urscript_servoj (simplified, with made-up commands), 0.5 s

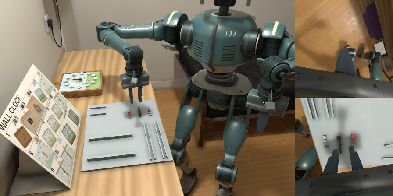R joints 91 64 -92 124 -90 90 16, 369 -248 85, -1 -1 -100, 70 -71 0, 26. L joints 95 59 -85 111 96 -98 -132, 421 260 147, -1 0 -100, -8 -100 0, 0. Torso joints 321. Base. Camera 1197 288 690, -74 -43 -52, -48 87 -3
right: servoj([1.5919, 1.1098, -1.6046, 2.1675, -1.5694, 1.5635, 0.2767])
right: rq_move(195)
left: servoj([1.6523, 1.0273, -1.4768, 1.9368, 1.6765, -1.7118, -2.3026])
left: rq_move(255)
set_torso([0.321])
set_base([0.000, 0.000, 0.0000])

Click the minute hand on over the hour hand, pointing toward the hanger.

right: servoj([1.5662, 1.0352, -1.6885, 2.1456, -1.6409, 1.4752, 0.4689])
left: servoj([1.6849, 1.0292, -1.5149, 1.9358, 1.6893, -1.6957, -2.3057])
set_base([0.000, 0.000, -0.0001])
